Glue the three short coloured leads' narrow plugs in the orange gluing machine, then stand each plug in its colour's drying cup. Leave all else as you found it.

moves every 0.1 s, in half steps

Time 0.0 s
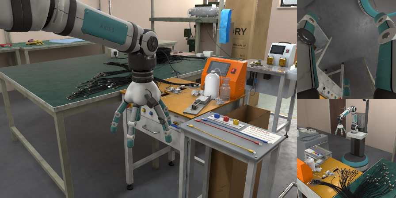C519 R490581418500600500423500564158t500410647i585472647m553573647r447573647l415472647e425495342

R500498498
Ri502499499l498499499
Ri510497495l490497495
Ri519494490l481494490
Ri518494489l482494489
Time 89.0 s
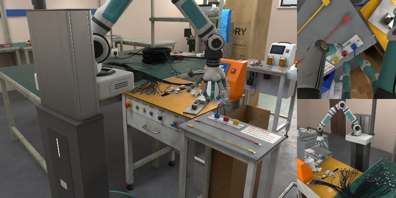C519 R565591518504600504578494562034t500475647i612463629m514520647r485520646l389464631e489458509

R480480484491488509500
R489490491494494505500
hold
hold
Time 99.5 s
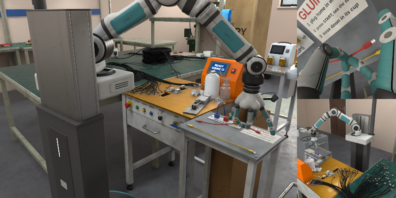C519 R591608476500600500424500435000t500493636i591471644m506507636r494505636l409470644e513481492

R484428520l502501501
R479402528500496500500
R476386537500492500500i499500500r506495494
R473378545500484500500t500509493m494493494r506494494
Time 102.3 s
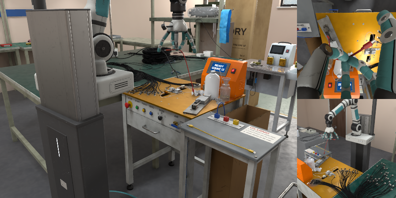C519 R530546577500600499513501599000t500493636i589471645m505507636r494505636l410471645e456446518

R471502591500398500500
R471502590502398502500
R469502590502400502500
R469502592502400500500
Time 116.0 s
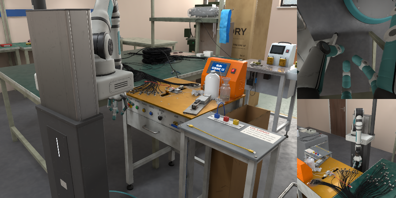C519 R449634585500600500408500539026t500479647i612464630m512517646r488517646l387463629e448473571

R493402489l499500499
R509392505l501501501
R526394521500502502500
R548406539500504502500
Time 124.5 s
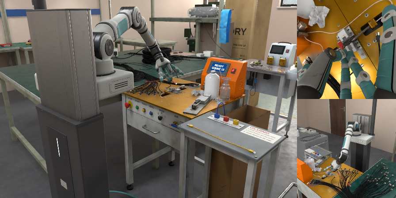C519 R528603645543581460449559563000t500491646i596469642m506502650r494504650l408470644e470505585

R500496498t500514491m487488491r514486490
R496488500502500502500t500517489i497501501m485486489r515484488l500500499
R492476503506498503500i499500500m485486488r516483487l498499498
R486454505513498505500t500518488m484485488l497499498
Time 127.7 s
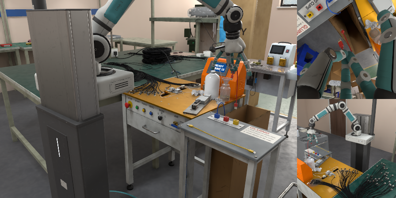C519 R594565537518596520567473570000t500492646i590471645m505501649r494504651l411471645e492460513

R503592455503514494500
R488586461505510493500
R476578462507506491500
R470564467507502489500
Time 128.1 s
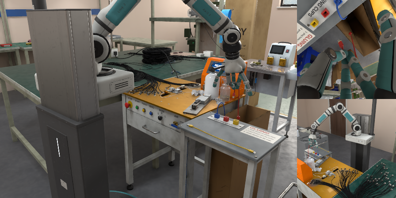C519 R593584529524595522570468563000t500492646i590471645m505501649r494504651l411471645e497463509

R467554469507500491500
R467544473507500491500
R469538477507500491500
R474530481505500493500
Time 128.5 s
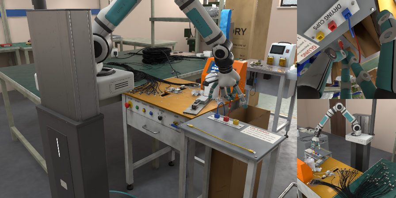C519 R587594523530591527568460561000t500492646i590471645m505501649r494504651l411471645e498464506

R478522484505500493500
R485514488
R489508491502500498500
R494504497
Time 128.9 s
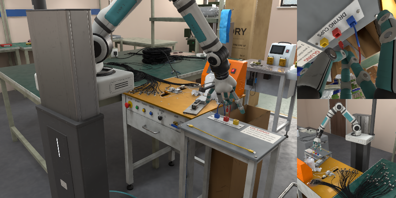C519 R584598520533590529567456560000t500492646i590471645m505501649r494504651l411471645e498464504

hold
hold
hold
hold
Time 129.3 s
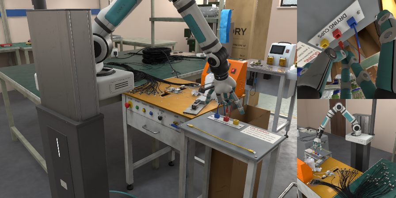C519 R584599520533590529567456560000t500492646i590471645m505501649r494504651l411471645e498464504

hold
hold
R496498502
hold
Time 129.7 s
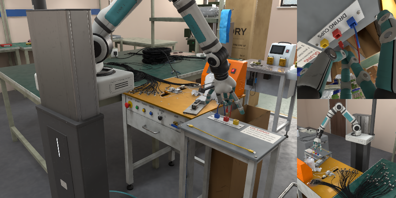C519 R584599520533590529567456560000t500492646i590471645m505501649r494504651l411471645e498464504

R498498500
hold
hold
R496498498502504498500
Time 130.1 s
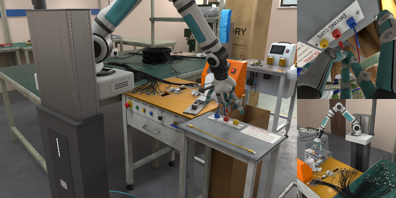C519 R584599520533590529567456560000t500492646i590471645m505501649r494504651l411471645e498464504

R494500499502510498500
R492504497502516498500
R492506497502520498500
R492504497502518498500
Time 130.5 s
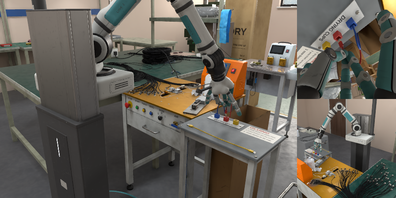C519 R583600520538589526573454550000t500492646i590471645m505501649r494504651l411471645e497463504

R496502496502514498500
R500504498
R504506500
R506506501
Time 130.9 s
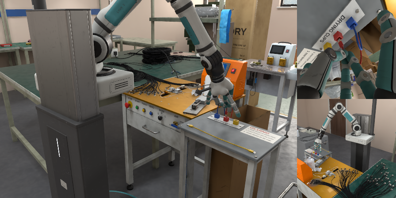C519 R583601520540588525575453547000t500492646i590471645m505501649r494504651l411471645e498464505

R506506499
R506504499
R506504499
R502502500
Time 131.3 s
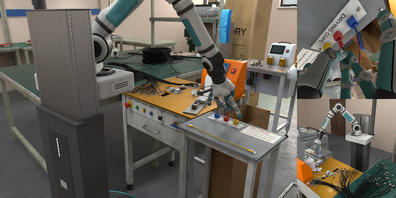C519 R585603520540588525575453547000t500492646i590471645m505501649r494504651l411471645e499465505

R496502498
R490500499
R490500497
R492504497
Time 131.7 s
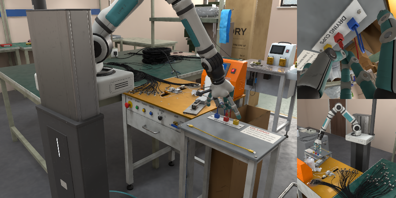C519 R584603519540588525575453547000t500492646i590471645m505501649r494504651l411471645e499465505

R496508498
hold
R498502500
hold
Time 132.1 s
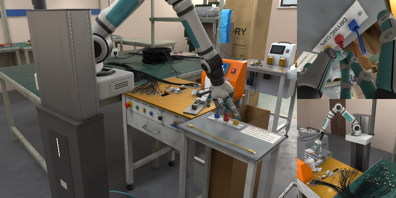C519 R583604519540588525575453547000t500492646i590471645m505501649r494504651l411471645e500466505

hold
hold
hold
hold
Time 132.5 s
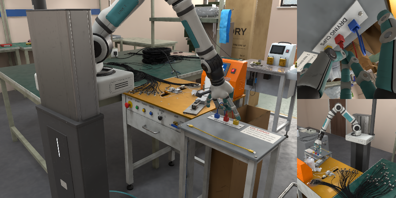C519 R583604519540588525575453547000t500492646i590471645m505501649r494504651l411471645e500466505

R498500500t500528477m478476477r523472475
R498506500t500530474m477474474r525470472
R498510500m476473474
R500514498
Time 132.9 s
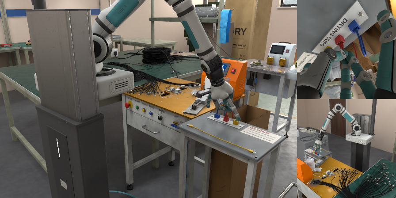C519 R583605519540588525575453547000t500492646i590471645m505501649r494504651l411471645e500466505

R502518496
R502522496
R500522496
R500522498
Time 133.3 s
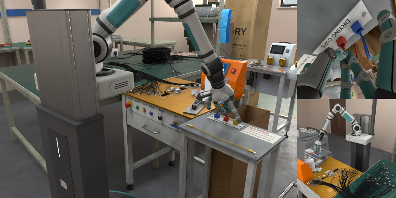C519 R584608519540588525574452547000t500492646i590471645m505501649r494504651l411471645e502468504

R498524498
R498524500
R496526500
R496530500
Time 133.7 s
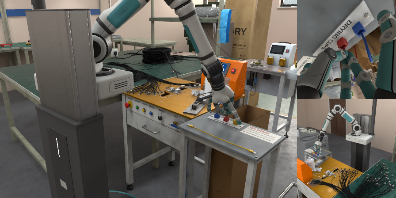C519 R585609518541588525574452547000t500493645i590471645m504501649r494505651l411471645e504469504

R496530500
R496532500
R496534500
R496534500
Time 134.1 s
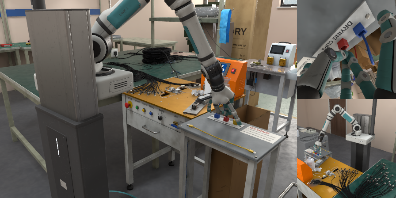C519 R585610518541587526574451547000t500493645i590471645m504502649r494505651l411471645e504470504

R496534500
Rt500528476
hold
hold
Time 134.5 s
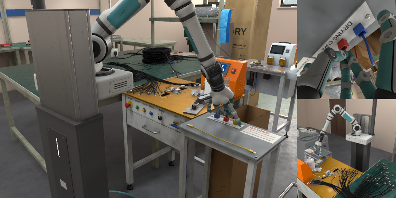C519 R585610518541587526574451547000t500493645i590471645m504502649r494505651l411471645e505470504

hold
R496526500m477473474r524470472
R496518500t500519485i506498497m485484486r517479482l494498497
R496514500t500499496i516495491m498502494r504498492l487496492
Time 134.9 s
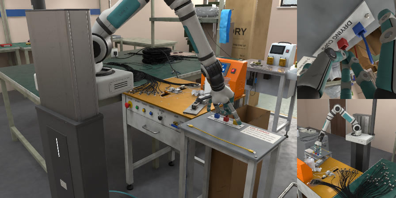C519 R584609518541588526574452547000t500494644i593470643m505502649r494505651l408470644e504469504

R496510500t500484502m508516497r493513496l483495489
R498506500t500480504i513496490m510519498r490516498l484495489
R498500500t500479506m511519499r490515497l488496491
Rt500493501m506509500r495507499l493498494
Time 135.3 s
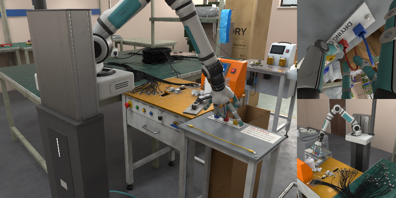C519 R584610519540588525575453547035t500474647i606466635m514520646r485520646l390464631e504469504

Rt500499500m502502501r499502500
Rt500502500m499498501r501499501
R498496498i505498496
R496492496
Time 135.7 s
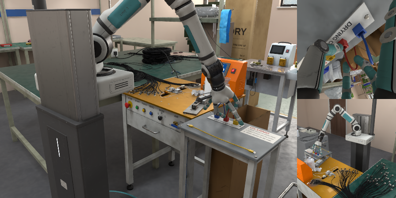C519 R584610518540588525575453547034t500475647i607465635m514520647r485520647l388463629e504469504

R494486497
R489476493i504499497
R485468492i504499496
R481462488498500502500
